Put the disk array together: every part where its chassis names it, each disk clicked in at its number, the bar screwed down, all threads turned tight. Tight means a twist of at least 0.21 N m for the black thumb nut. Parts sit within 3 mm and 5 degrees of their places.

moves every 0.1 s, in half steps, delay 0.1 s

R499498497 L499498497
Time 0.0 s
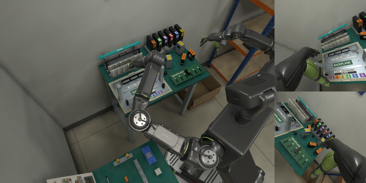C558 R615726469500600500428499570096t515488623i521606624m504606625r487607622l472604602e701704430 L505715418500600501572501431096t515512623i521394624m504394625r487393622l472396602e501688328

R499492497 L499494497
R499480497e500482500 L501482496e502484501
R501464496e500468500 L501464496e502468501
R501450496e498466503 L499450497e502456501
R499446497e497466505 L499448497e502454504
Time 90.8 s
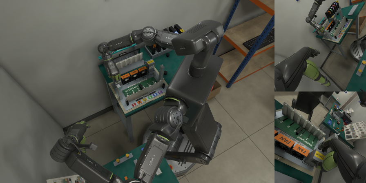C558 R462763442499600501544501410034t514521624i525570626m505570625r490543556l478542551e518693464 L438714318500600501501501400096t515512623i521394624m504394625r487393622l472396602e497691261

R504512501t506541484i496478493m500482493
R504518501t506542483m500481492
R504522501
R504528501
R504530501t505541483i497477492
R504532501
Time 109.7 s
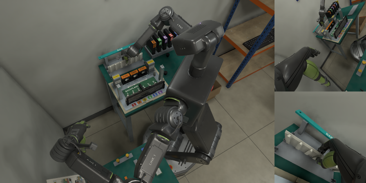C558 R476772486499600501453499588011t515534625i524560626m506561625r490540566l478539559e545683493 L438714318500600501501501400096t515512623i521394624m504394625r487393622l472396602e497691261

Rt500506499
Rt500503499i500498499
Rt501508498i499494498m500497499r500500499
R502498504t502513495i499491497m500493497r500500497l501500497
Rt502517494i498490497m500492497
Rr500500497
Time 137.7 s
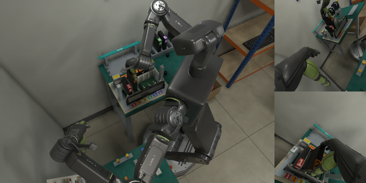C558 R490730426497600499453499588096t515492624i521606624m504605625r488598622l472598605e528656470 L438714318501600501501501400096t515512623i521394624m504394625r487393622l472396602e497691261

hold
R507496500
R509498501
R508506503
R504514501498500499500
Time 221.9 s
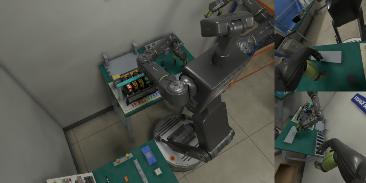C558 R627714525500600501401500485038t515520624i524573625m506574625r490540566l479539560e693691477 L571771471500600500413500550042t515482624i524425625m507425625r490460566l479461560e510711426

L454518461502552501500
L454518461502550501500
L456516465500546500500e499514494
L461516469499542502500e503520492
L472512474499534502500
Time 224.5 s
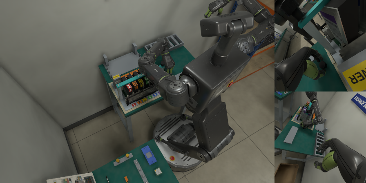C558 R627714525500600501401500485038t515520624i524573625m506574625r490540566l479539560e693691477 L550783467500600502453499588032t515476624i524430625m507429625r490460566l479461560e512715426

L499498497t500497500i500505500m500504500
Lt500496500i500505500m500504500
Lt500499500i500501500m500504500
Lt500501500m500504500
Li500499500m500504501
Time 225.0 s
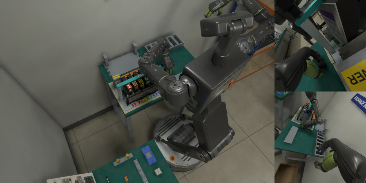C558 R627714525500600501401500485038t515520624i524573625m506574625r490540566l479539560e693691477 L550784467500600502453499588024t515474625i524435626m507436625r490460566l479461560e512715426

Lt500498500i500502500m499500500
R498498496500498500500 L499494497t501489498i499505499m499502499r500500498l500500499
R492498490500490500500 L499474497t501486497i499507498m500503498r500500497l501500497
R485500483500478500500 L499452497t501487497m500505498r500500497
R474502475500464500500 L499436497t501486496i499508497m500506497r500500497l501499497
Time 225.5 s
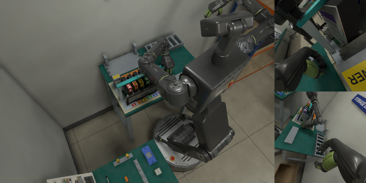C558 R626714524500600501402500482038t515520624i524573625m506574625r490540566l479539560e693691477 L550782467500600502453499588021t515472624i524436626m506437625r490460564l479461558e512714426

R465506469500454500500 L499428497t501484495i499509497m500507497r500500497l501500497
R461506464500448500500 L499426497t501483495r500500497l500500498
R460506463499444502500 L499426497r500500497l500500498
R458506462499444502500 L499426497i498510497m499507497r500499497l500500498
R458506462500444500500 L499424497t501483495l500499498e491456506
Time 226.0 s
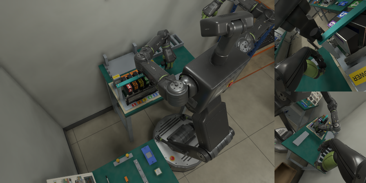C558 R616717516499600500421500439038t515520624i524573625m506574625r490540566l479539560e685681485 L550762467500600502453498588020t515472624i524436625m507437625r490460559l479461554e506704426

R458506462500442500500 L499424497r500499498l500499498e493446507
R458506462498442499500 L496424495t502482495m500508497e491444503
R460506463498444499500e446460533 L486414488500494500500r499499499l500499499e481434497
R460506463499446502500e445464531 L475404480500488500500e464432485
R458506462499444502500e442464528 L451406465498476499500t502480493i498511496m500509496r500499499l500499499
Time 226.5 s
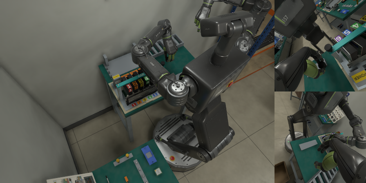C558 R605719507500600500463500407038t515520624i524573625m506574625r490540566l479539560e672671494 L549740466500600502451498587020t515472624i524436625m506438625r490459557l478459551e500687425

R459506460500444500500e437472530 L427418451498466499500t502478492i498512496r500499499
R458506462500444500500e433478527 L408440440498458499500t502477492m499510495r500499499
R458506462500444500500e430480525 L401458433500452500500m499510496
R460506463500444500500e427482523 L398476429498450499500
R460506463500444500500e427480518 L396486429498448499500
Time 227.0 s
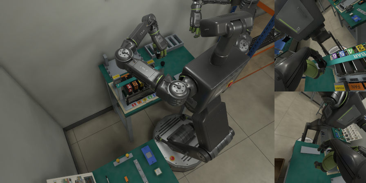C558 R594721497500600500514500401038t515520624i524573625m506574625r490540566l479539560e654664501 L527724452500600502423499564019t515471624i524436625m506438624r490458556l478458551e477681400

R460506463499444502500 L396498429498448499500
R460508463499444502500 L396506429500450500500
R460506463500444500500 L396512429500450500500
R460506463500444500500 L395518431500450500500
R461506464500444500500 L396522432498450499500
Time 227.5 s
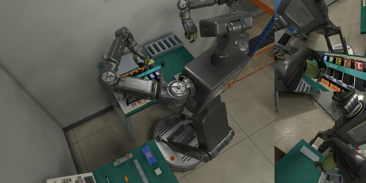C558 R584723489500600500558500419038t515520624i524573625m506574625r490540566l479539560e638661504 L501724436500600502404500526019t515471624i524436625m506438625r490458556l478458551e467683372

R461508464500444500500 L398526433498450499500
R461508464500444500500e421492492 L404530438499452502500
R461506464500444500500e421494488 L416532443499458502500
R461506464499444502500e425492483 L437528457500468500500
R463508465499446502500e424478473 L459524472500480500500
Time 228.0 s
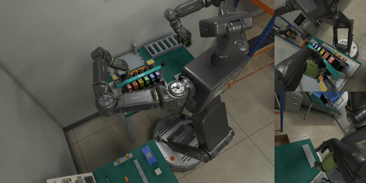C558 R572726478501600500593499464038t515520624i524573625m506574625r490540566l479539560e613659501 L472733417501600501402501479019t515471624i524436625m506438625r490458556l478458551e467687343

R464508468500444500500e429474469 L482512488501490503500
R464508468500444500500e428476463
R463508465499444502500e433476460
R463506465499444502500e439484461
R463506465500444500500
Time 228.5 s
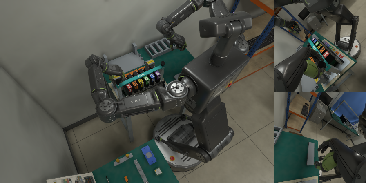C558 R562728470500600500599500510038t515520624i524573625m506574625r490540566l479539560e598653494 L468736415500600502404500472019t515471624i524436625m506438625r490458556l478458551e468687340

R463506465501444503500
R463506465499444502500
R463506465499444502500
R462508467499446502500
R463508465499446502500
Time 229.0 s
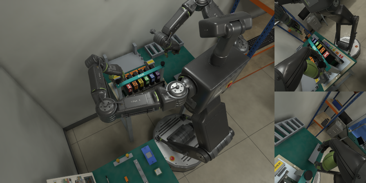C558 R551730461501600500581500559038t515520624i524573625m506574625r490540566l479539560e585653485 L468736415500600502404500472019t515471624i524436625m506438625r490458556l478458551e468687341

R465506466502446501500e465522481
R468506469502450501500e472538495
R475504476499462502500e479544503
R484502484499474502500e484538502
R493500493e492522502
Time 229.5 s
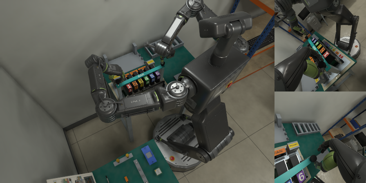C558 R541732453500600500544500590038t515520624i524573625m506574625r490540566l479539560e576662482 L468736415500600502404500473019t515471624i524436625m506438625r490458556l478458551e468687341

hold
hold
hold
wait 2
R506498502500498500500 L506498502
R508500503
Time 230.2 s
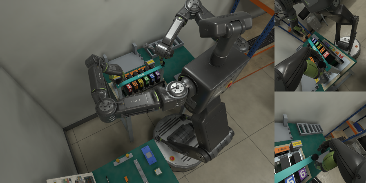C558 R540732452500600500541500591038t515520624i524573625m506574625r490540566l479539560e576663482 L468736415500600502404500472019t515471624i524436625m506438625r490458556l478458551e468687341

hold
R504498501
hold
hold
R501506498e496516502 L501498498
R500520500501502503500e493540507 L497500498t501478493i498513496r500499500
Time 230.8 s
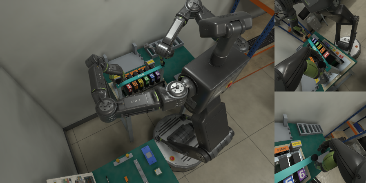C558 R540733453500600500541500591038t515520624i524573625m506574625r490540566l479539560e576664483 L468736415500600502404500473019t515471624i524436625m506438625r490458556l478458551e468687341

R500530500e491544506 L497504498
R503532499i500499500m501499500e492540504 L501510498
R503522499t500504500i500495500m501495500e495532504 L503514499
R503508499m500495500e499516504 L503516499
Rt500504500i500495500m500495500e501506503 L503510499
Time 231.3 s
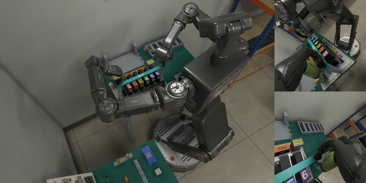C558 R540740453500600500541500591033t515522624i524570625m507571625r490540566l479539560e575673484 L468739415500600502404500473019t514471624i524437625m506438625r490457556l478458551e468688341

Rt500503500i500495500m500495500
Rt500503500i500495500m500495500
Rt500503500i500495500m500495500 L501498498
Rt500504500i499500500m500499500
Rm500501500
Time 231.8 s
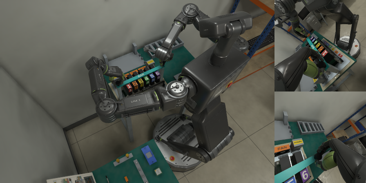C558 R540740453499600500542500591023t516527624i524565626m506565626r490540566l479539560e575673484 L468740415500600502404500473019t514471624i524436625m506437625r490457556l478458551e468688341

R502498497500510500500t500506499i499495499m500496499 L501498498500510500500t503477492m500511495
R503498499500546500500t501515496i499489497m499490496r500500498l500500498 L501498498500546500500t503476491i498514495m500512494
R503500499500580500500t502523492i498484495m499485494r500500497l501500497 L501498498499582502500
R503500499498596499500t502521493i498486496m499488495r500500497 L501498498499598502500
R504498498498600499500t503523492i498487496r500500497l501501497 L501498498499600502500i497515495
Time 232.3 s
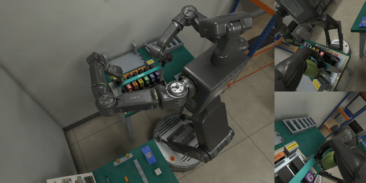C558 R540740453500600500580500560019t515529624i524563625m506563625r490540563l479539557e573677484 L468740415500600502402500522019t514470624i524436625m506437625r490457556l478458551e466689353

R504498498500600500500t503524491i498486495m500488495r500500497 L501498498502600501500
R504500498500600500500r500500497l500500498e514484512 L501498498502600501500e502440562
R504498498500600500500r500500497l500500498e520460513 L501498498501602503500e506408555
R504498498500600500500 L502498497501606503500e511406551
R504498498500600500500r500501498l500501498 L502498497499602502500e514426536
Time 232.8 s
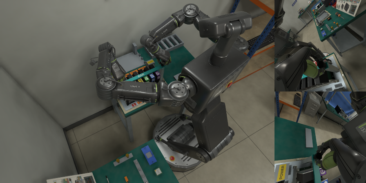C558 R540740453500600501596501472018t515529624i525563625m507563625r490540559l479540553e578674488 L468740415500600502459498591019t514471624i523436625m506437624r490457556l478458551e467675367

R504498498500600500500 L499498497499600502500
R504498498500600500500 L501498496499600502500
R504498498500600500500m499489495r499501499l500501499 L501498496502600501500e502486489
R504498498500600500500 L501500496502602501500
R504498498500600500500 L502500497502602501500
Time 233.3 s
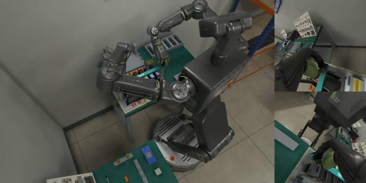C558 R540740453500600501543501410018t515529624i525562625m506562625r490541557l479541552e591675497 L468740415500600502540498592019t513472624i522437625m506438624r490457556l478458551e468668368

R504498498500600500500i497488496r500501499l500501499 L502500497500600500500t504474491i499512496m500510496
R505498496500600500500 L502500497500600500500
R503500495500600500500 L502500497502600501500
R503498495500590500500 L504500498502590501500
R503498495500554500500 L504500498502556501500
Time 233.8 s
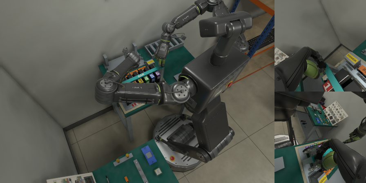C558 R540740453500600500447500415019t514529624i524562625m506562625r490542556l478542551e613665503 L468740415499600502599500516019t516472624i523437625m506438624r490457556l478458551e468669349

Lt501475491i498514495
hold
hold
R504498498502486501500t504518494i499491497m500493497r500501500 L501500498500488500500t500482495i498510497m500507497
R504498498502470501500t501505499i500497499m500498499r500501500 L501500498500472500500t500495499i499503499m500502499
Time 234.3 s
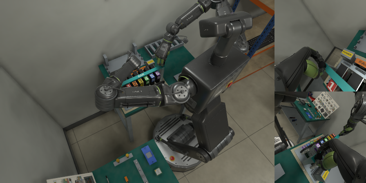C558 R540740453500600499443500418019t514528624i524562625m506562625r490542556l478542551e614663503 L468740415499600502599501510019t515472624i524437625m506438624r490457556l478458551e468670347

R504498498502436501500t499499500i500501500m500501500r500499500 L501500498498438499500t501501500i500499500m500499500
R504498498502402501500t499497500i499503500m500503500r500499500 L501500498499404497500t501503500i500496500m500497500e497488583
R504500498500388500500t500495500i499506500m500506500 L501500498498388499500t501504500i500494500m500494500
R501500498500386500500t500495500i500507500m500507500r500499502l500499501 L500496500500386500500t501504500i500494500m500493500r500500503l500501501
R501498498499386502500t501497500m501505500r500499506l501498505 L503496499500386500500t500502500i500497500m500495501r500502506l501502505
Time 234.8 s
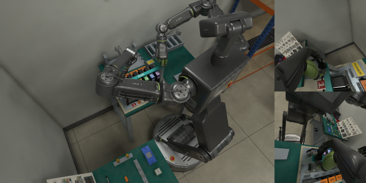C558 R540740453500600500511500401028t514524624i523567625m506567625r490542556l478542551e603674502 L467740415500600501569499573029t515477624i523432625m506434624r490457556l478458551e468668361

R501498498500386500500t501500500m501502500l500498504 L504496498500386500500t499500500r500502504l500501504e501510534
R503498499502386501500l501499506 L504496498498388499500t500499500r500502505l501501506
R503498499502386501500r500500502 L503496499498388499500t500499500r500501505
R503498499502388501500r500500502l501499504 L504498501500388500500l501501504
R503500499502388501500r500500502l500500502e449482454 L504498501500388500500l500500502
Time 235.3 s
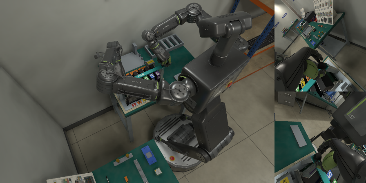C558 R540740452500600499595500469033t515523624i524571625m507571625r490541563l479539559e579677489 L468740415500600501461499592032t515477624i523430625m506430625r490460565l479461559e467673368

R503498502503386502500r500500502l500500501e465504469 L503498499501388498500
R503498502503386502500r500500502 L503496499501388498500
R503498499502388501500 L504496501500388500500
R503498499502388501500 L504498501498388499500e503510425
R503498499500388500500 L506498499498390499500
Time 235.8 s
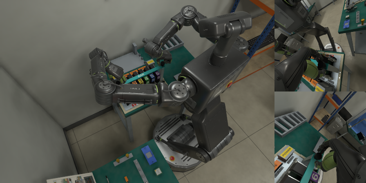C558 R540740452499600500574501567033t515523624i524571625m507571625r490541566l479539560e573674483 L467740415500600501401500513032t515477624i523430625m506430625r490459566l479461560e466676352

R503498499500388500500t500504500i500495500m500496500 L506498499500388500500t500495500i500504500m500505500
R503498499501388503500e523428501 L506496499500388500500
R504500501502398501500t500504500i500495500m500496500e530412499 L506498499501398498500i500505500m500505500
R504498501501440498500t500503500i500495500m500501500 L504496501501440498500t500496500i500505500m500505500
R503498499498494499500t500503500i500495500m500501500 L504498501500492500500t500501500i500505500m500501500
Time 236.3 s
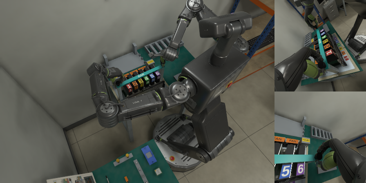C558 R540740453499600501496499600024t515527624i524566625m507567625r490541566l479539560e578662484 L468740414500600502426501433024t515473624i523435625m506434626r490459566l479461560e471679332

R500498500497548501500t500503500i500500499e481530497 L502500501501546503500i500505500e488486543
R500500500499584502500t500499500i500497499e470582501 L500500500501584503500t500494499i500502500m500504499
R503500499500600500500t501509498i499493499m500495499r500500499l500500499e473596504 L500498500502602501500t501483496i499505498m500508497r500500498l500500498
R504500501499604497500t502519494i498488497m499490497r500500497l500500497 L501498498502604501500t502475492i498511496m500512495r500500497l501500497
R506498499499604497500t503526491i497486496m499488496 L502498497501604503500t502473490i498515494m499514493
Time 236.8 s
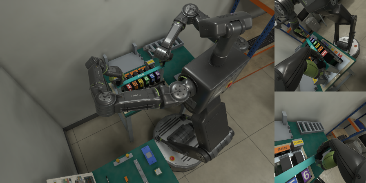C558 R539740453499600500552501585021t515529624i524564626m507567625r490541565l479539559e575673485 L467740415500600502401501485021t516471624i524436626m506436626r490459565l479461558e468677343

R507498497500602500500r500500497l501501497 L502498497501604503500t501475491r500500497l501499497
R507498497500602500500t503525491i498485495m500489496r500500497l501501498 L502496497499604502500r500500497
R508498496498602499500i498485495l501501498e509488508 L502496497499602502500m500514494l500500498e503488567
R506498494498602499500r500500497l500500498e514454507 L501496498501604503500i497513496r500500497l500500498
R505498496500602500500t502526490l500500498e525464517 L502496497501604503500
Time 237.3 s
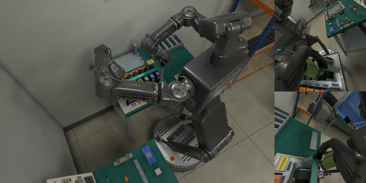C558 R540740453500600501600500497018t516530624i525562625m506564625r490541560l479540554e576675486 L468740415500600502438499578019t515471624i524437625m505436625r490460560l479460554e467674365

R505498496500604500500m499491496r500501497l500500498 L502496497501602503500r500499497l500499498
R505498496499604502500 L502498497501602503500t502477492i499512496m500512495l500499498
R505498496499602502500t501526490r499501498l500501498 L501498498501602503500t501481494i499509497m500509496e504482508
R504498493497602501500 L502498497499602502500t502480494m500510496r499499499l500499499
R504498493497604501500 L502498497500602500500t502477492i498510496m500511495l500499499
